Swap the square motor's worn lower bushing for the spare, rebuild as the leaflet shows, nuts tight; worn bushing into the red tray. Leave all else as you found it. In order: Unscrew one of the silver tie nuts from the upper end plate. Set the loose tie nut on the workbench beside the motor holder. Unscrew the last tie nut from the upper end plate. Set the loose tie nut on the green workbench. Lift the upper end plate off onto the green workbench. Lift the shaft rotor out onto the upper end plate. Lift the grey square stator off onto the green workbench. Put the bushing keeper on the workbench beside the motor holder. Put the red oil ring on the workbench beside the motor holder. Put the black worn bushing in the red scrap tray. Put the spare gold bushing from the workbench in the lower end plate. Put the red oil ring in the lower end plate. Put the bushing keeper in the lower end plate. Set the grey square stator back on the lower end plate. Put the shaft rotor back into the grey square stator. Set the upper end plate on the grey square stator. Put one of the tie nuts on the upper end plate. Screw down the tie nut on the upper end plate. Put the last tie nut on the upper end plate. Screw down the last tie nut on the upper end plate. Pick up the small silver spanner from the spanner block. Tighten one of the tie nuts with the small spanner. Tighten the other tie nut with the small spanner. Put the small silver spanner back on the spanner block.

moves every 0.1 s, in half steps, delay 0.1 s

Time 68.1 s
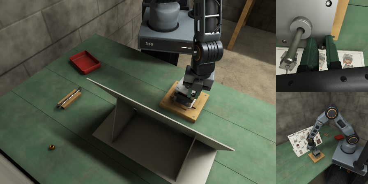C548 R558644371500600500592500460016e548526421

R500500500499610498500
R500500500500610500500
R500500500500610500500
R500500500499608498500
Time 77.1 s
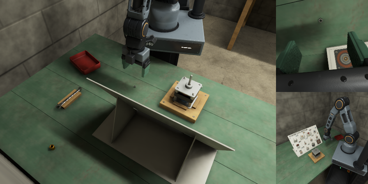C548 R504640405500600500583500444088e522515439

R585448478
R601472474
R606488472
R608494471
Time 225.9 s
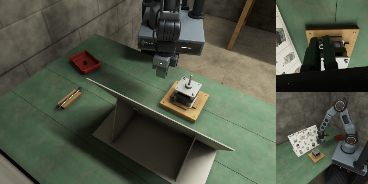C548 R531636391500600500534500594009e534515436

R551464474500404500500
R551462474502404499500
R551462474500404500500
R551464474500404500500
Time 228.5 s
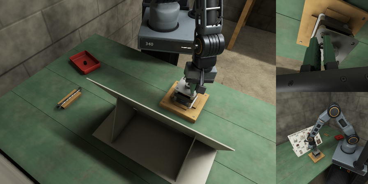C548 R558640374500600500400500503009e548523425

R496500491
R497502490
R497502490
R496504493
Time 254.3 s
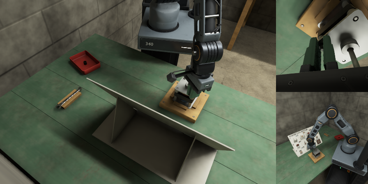C548 R558644371500600500476500597009e548526421

R500500500499610498500
R500500500499610498500
R500500500499612498500
R500500500499612498500
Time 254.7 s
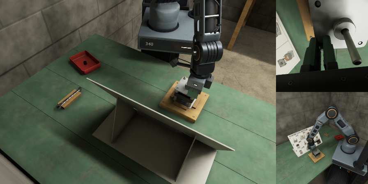C548 R558644371500600500556500583009e548526421

R500500500500610500500
R500500500500610500500
R500500500499612498500
R500500500499612498500
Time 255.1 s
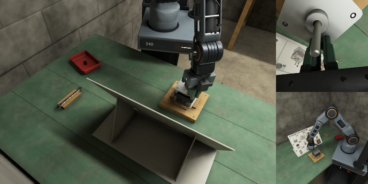C548 R558644371500600500599500513009e548526421

R500500500499610498500
R500500500499610498500
R500500500499610498500
R500500500499610498500
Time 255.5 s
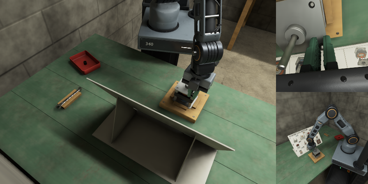C548 R558644371500600500576500435009e548526421

R500500500499612498500
R500500500499612498500
R500500500499610498500
R500500500500604500500
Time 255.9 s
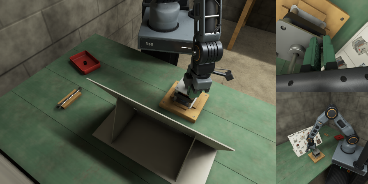C548 R558644371500600500502500400009e548526421

R500500500500566500500
hold
hold
hold
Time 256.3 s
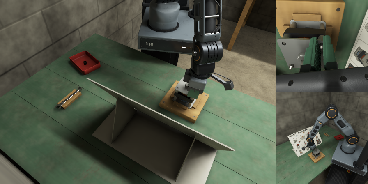C548 R558644371500600500464500407009e548526421

R500500500500502500510
R498500501500502500509
hold
R500500500
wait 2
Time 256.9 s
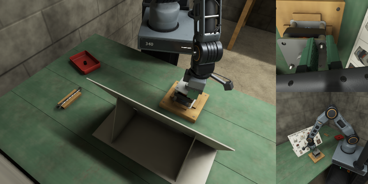C548 R558644371500600500463500407018e548526421

R500484500498500501522
R500456500
R494428502500498500500
R483408505502494499500
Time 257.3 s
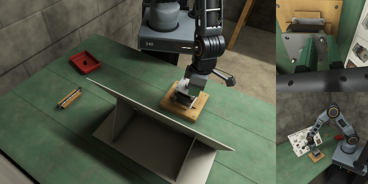C548 R558637371500600500463499407025e547523423

R456418512500484500500
R419452521500472500500
R391480527502464499500
R382494529502460501500
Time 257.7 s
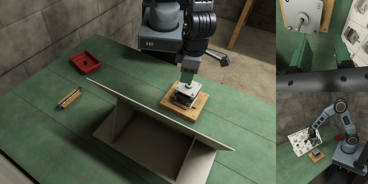C548 R545623375500600500478500402040e541515435

R380498532501458502500
R380498532501458502500
R380498532501458502500
R380500532501456502500
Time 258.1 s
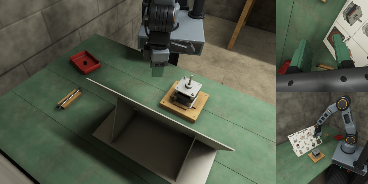C548 R519622381501600500510500400040e532513440

R378498532501456502500
R378498532501458502500
R380498532501458502500
R380498530501458502500
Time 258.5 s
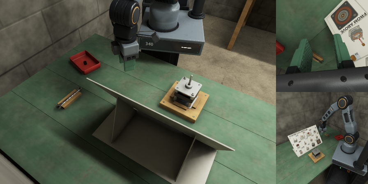C548 R493622388501600499541499409040e523513442

R378498530501458502500
R378500532502458501500
R380504532502458501500
R382512531501458502500
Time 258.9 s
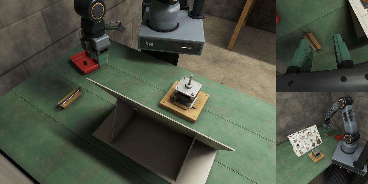C548 R467621395501600500568499426040e512516442

R396538527501464502500
R417574522501472502500
R447600512501482502500
R476610504501492502500
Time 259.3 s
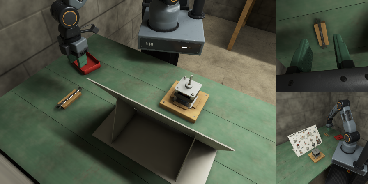C548 R446632400501600500583499445040e498524440

R494596502
R500572500
R500542500
R500518500
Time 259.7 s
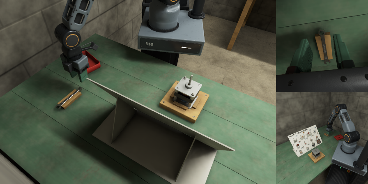C548 R445650400501600500585500447040e489535434

R500504500
hold
hold
R490508484500502500482
R478518471500504500500
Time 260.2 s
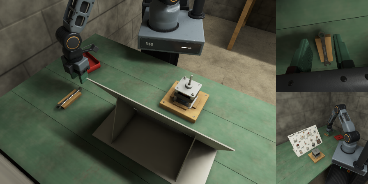C548 R445651400500600500584500447040e488537433

R472526464500504500500
R472530464498504501500
R481536476498504501500
R491538488
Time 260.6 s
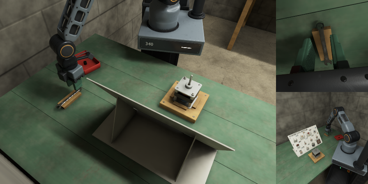C548 R439657393500600500583500444026e484545429

R497532497
R499524498
R500516500
R500510500
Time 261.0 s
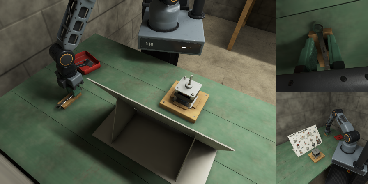C548 R438664392500600500582500443022e482551427

hold
hold
R500500500500500500478
hold
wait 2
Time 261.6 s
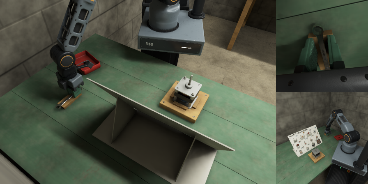C548 R438665392500600500582500443022e482551426

hold
hold
hold
hold
R502470499
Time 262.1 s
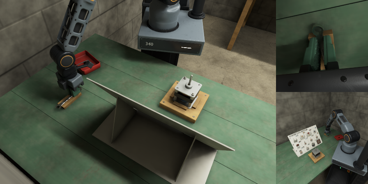C548 R438665392500600500582500443010e482551426

R505440505500498500500
R530430521500488500500
R559438542502476499500
R582448559502464499500
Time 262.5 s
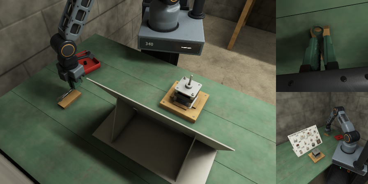C548 R442653395500600499586500449010e486542429

R596458568500458500500
R603462570500456500500
R608462565502454499500
R616464546502450499500
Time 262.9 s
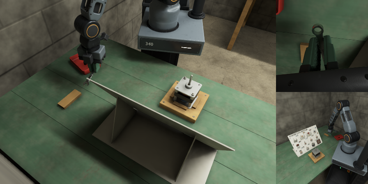C548 R464644409499600499597500478010e498525438

R623468526501448498500
R626472500501446498500
R625476473500446500500
R619482450499448498500
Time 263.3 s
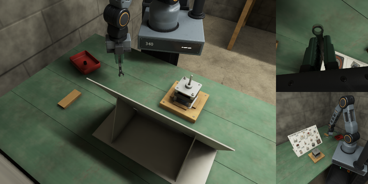C548 R490637413499600500599501517010e515514445

R615486435499450498500
R611490425499452498500
R610490422499454498500
R610490422499454498500
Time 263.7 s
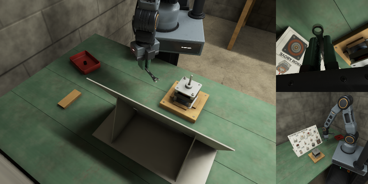C548 R515634399499600500586501552010e527512443

R610490422499454498500
R610490421499454498500
R610490421499454498500
R608490422499454498500
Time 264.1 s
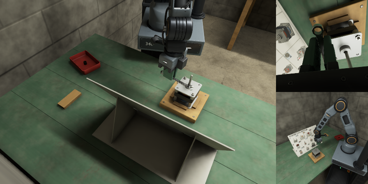C548 R538631382499600500563500578010e537515436

R604494423499456498500
R585512438499464498500
R561532455499474498500
R535542474499486498500
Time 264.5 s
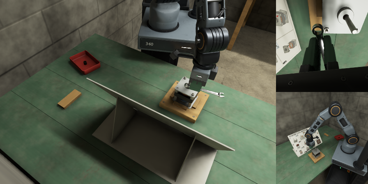C548 R558633368500600501537500593010e546521427

R515542488499494498500
R503526497
R499506498498500501500
R500500500
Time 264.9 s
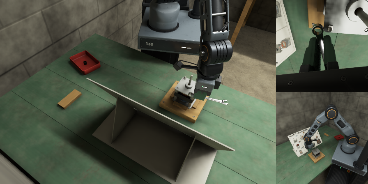C548 R561639366500600500533500594010e549526420

hold
R502500501
R508500508
R516500514
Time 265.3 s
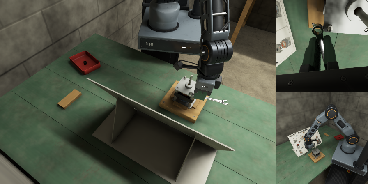C548 R562639366500600500533500594010e549526421

R518504514
R513506511
R506510507
R503512503
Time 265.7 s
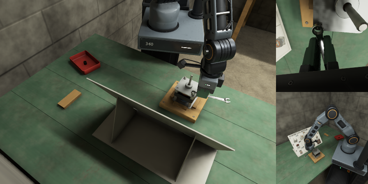C548 R565640369500600500533500594010e551526421

R502512499
R500508500
hold
R500502500
